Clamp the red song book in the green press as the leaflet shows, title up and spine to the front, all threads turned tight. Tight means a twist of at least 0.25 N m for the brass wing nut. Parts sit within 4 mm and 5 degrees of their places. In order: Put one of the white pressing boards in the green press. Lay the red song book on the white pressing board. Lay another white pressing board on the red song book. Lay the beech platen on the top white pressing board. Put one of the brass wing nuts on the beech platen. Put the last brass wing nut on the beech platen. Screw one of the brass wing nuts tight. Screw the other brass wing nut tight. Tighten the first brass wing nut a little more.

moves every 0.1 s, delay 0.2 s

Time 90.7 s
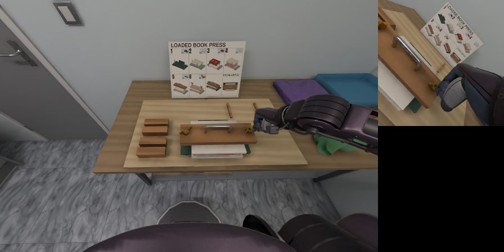C553 R559591316500600499483501599000t518537568i515538604m505537563r492534555l481532550e616547250

hold
hold
R499506499
R499513499501500500500
R498517499
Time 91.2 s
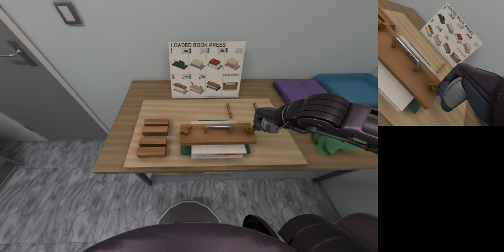C553 R559591316500600499483501599000t518537568i515538604m505537563r492534555l481532550e616547251

R497516500
R490511503
R483504507
R482500515
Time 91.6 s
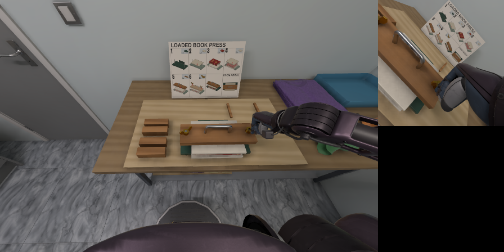C553 R559597316500600500483500599000t518537568i515538604m505537563r492534555l481532550e616548251

R488500521
R498500524
R507500522
R516500517i499503501
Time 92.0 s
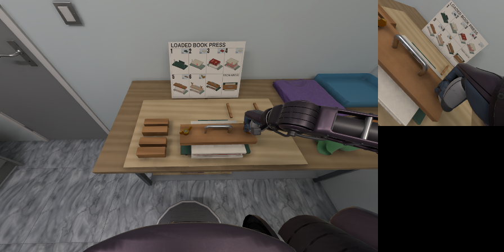C553 R553598321500600500483500599000t518536568i515536603m505537563r492534555l481532550e613543260

R521500509i499504502
R523500499i499505502
R521500490i499505502
R515500482i499505501
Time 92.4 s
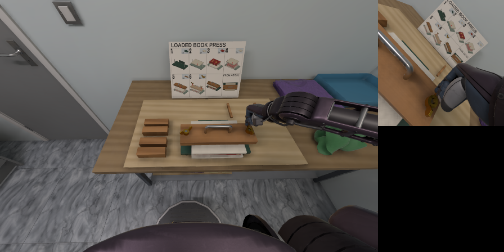C553 R560598328500600500483500599000t518537568i515538604m505537563r492534555l481532550e614545258

R507500477
R497500476500500500500
R488500478i499500500
R480500485i500499500
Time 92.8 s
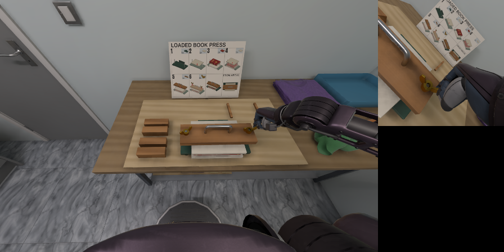C553 R565598321500600500483500599000t518537568i514543605m505537563r492534555l481532550e616550248

R475500493
R474500504
R476500512i500498499
R484500520i500497499
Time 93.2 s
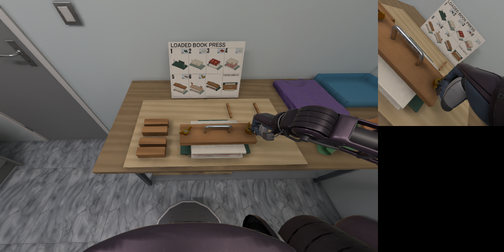C553 R559598316500600500483500599000t518537568i514544606m505537563r492534555l481532550e615549250

R493501524
R505501524i500499500
R514500520i500501500
R520500512i499503501
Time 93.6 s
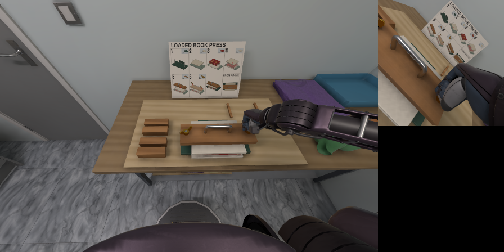C553 R553598322500600500483500599000t518537568i515538604m505537563r492534555l481532550e613544261

R523500503
R522500493i499505502
R518500485i499503501
R509500479i499503501
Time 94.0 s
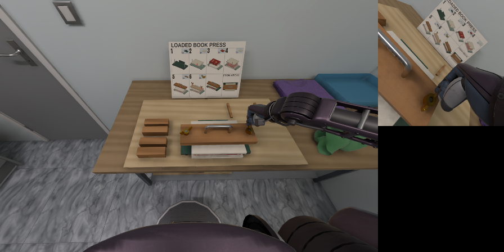C553 R561598327500600500483500599000t518537568i515539604m505537563r492534555l481532550e615546256

R501500476
R491500477i500498499
R483500481i500498499
R476500490
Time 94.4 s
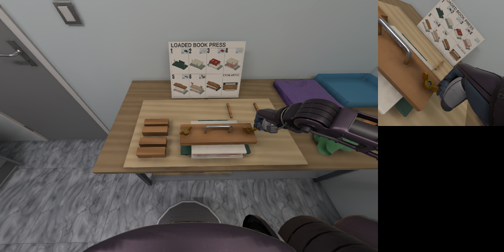C553 R565598319500600501483499599000t518537568i514545606m505537563r492534555l481532550e616550248

R474500499i501496499
R475500510i501496499
R480500517i501496499e490484531
R490500523i501496499
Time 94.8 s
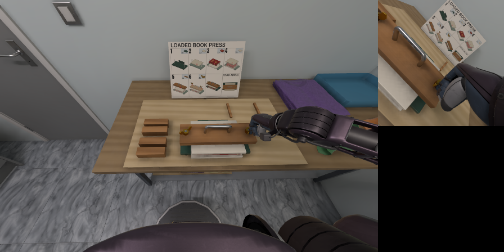C553 R556599316500600500483500599000t518537568i514542605m505537563r492534555l481532550e614547255

R500500525
R511501521
R518500516i499502501
R522500506
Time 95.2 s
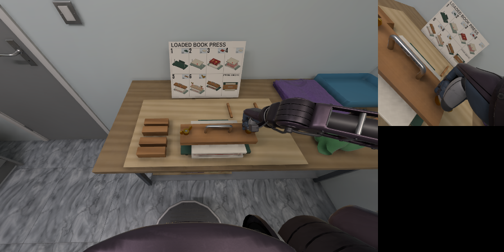C553 R554598324500600500483500599000t518537568i516536603m505537563r492534555l481532550e613543262

R523500498i499503501
R519500488i499503501
R514500481i499503501
R504500476i499503501
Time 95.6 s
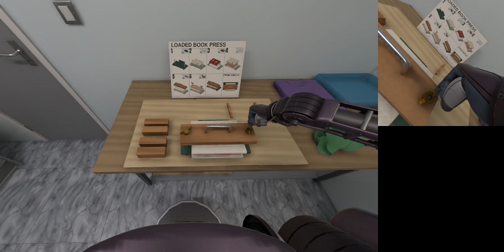C553 R563598327500600500483500599000t518537568i515539604m505537563r492534555l481532550e615547255

R495500476
R485500480i500498499
R479501486i500497499
R475500496i500498499
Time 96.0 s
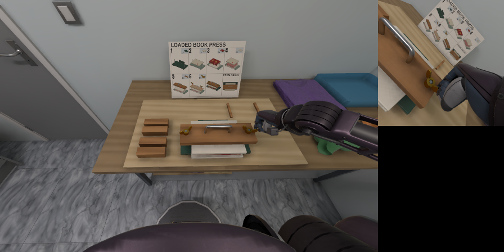C553 R564598319500600501483499599000t518537568i514544606m505537563r492534555l481532550e616550248

R475500505i500498500
R478500515
R485500521i500497499
R496500524i500497499
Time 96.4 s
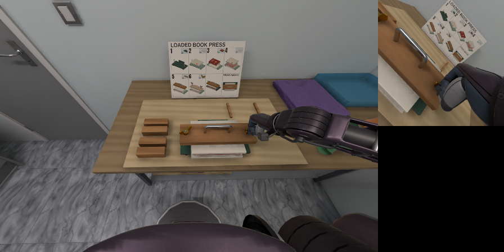C553 R556599317500600500483500599000t518537568i514542605m505537563r492534555l481532550e615548254

R506501523
R515501518
R521500511i499503501
R523500501i499504501
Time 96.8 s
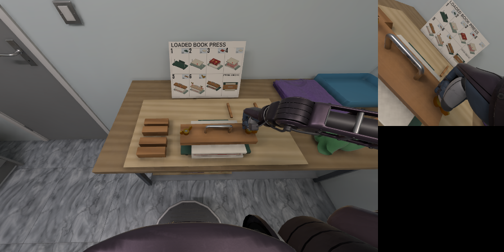C553 R554599325500600500483500599000t518537568i515535603m505537563r492534555l481532550e613544262

R522500492
R516500483i499503501
R509500477i499502501
R498500476
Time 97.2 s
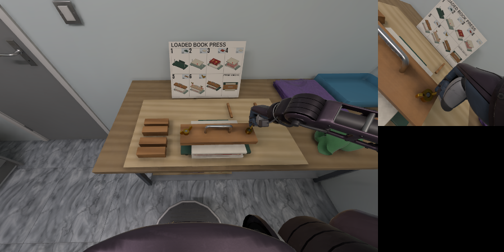C553 R563599326500600500483500599000t518537568i515539604m505537563r492534555l481532550e615547256

R489500478i500498499
R481500484
R476500491
R474500502i500496499
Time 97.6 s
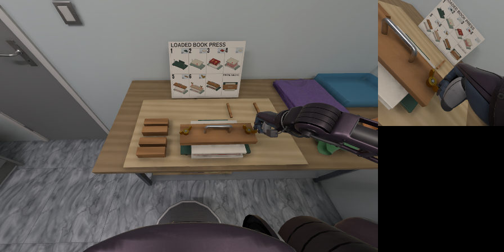C553 R563599318500600501483499599000t518537568i514544606m505537563r492534555l481532550e616550248

R476500509
R483500509i500497499
hold
hold
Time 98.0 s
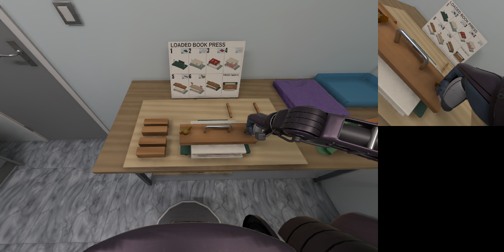C553 R554599318500600500483500599000t518537568i515538604m505537563r492534555l481532550e614547258

Ri499504501
hold
R499501503
R499501505
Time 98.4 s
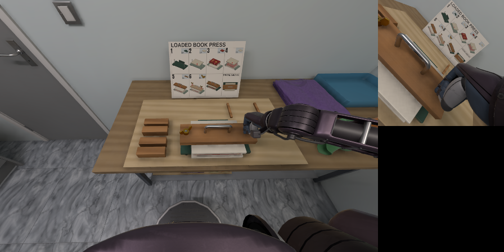C553 R553599318500600500483500599000t518537568i515536603m505537563r492534555l481532550e614547258

R499500508
R498500510i499504502
R498501509i499503501
Ri499502501e499496503
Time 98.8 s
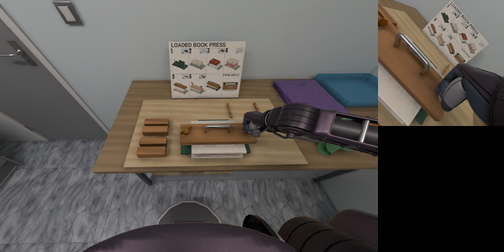C553 R553599320500600500483500599000t518537568i515535602m505537563r492534555l481532550e614546259

hold
R499500501i499503501
hold
R499500502
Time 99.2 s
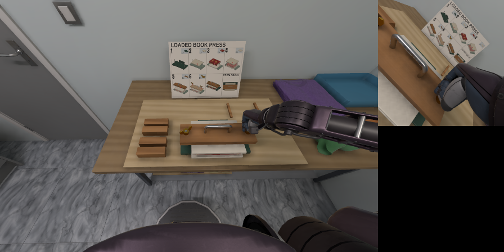C553 R553599322500600500483500599000t518537568i516534601m505537563r492534555l481532550e613545261

R499500505
R500500509i499503502
R501500512i499503502
R503501511
R502501508
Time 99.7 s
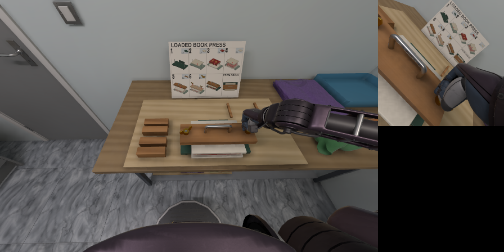C553 R553599323500600500483500599000t518537568i516532600m505537563r492534555l481532550e613545262

hold
R501500503
hold
Ri498507503
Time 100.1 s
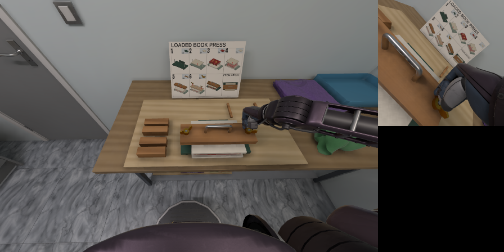C553 R554599326500600500483500599000t518537568i517529599m505537563r492534555l481532550e612544263

Ri498507504
R501501504i498508504
R502501506i498509504
R502501508i498507503
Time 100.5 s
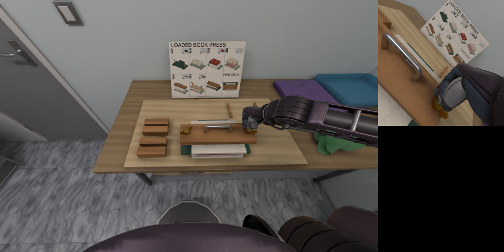C553 R554599326500600500483500599000t518537568i517529599m505537563r492534555l481532550e612544263

R503501508i498510505
R503500507
hold
hold
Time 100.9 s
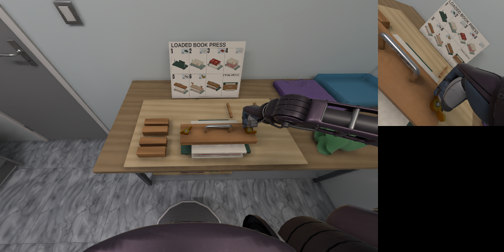C553 R555599327500600500483500599000t518537568i517527598m505537563r492534555l481532550e612544264

R501501504i498512505
hold
R502501504i497513506
R503501506i497515507
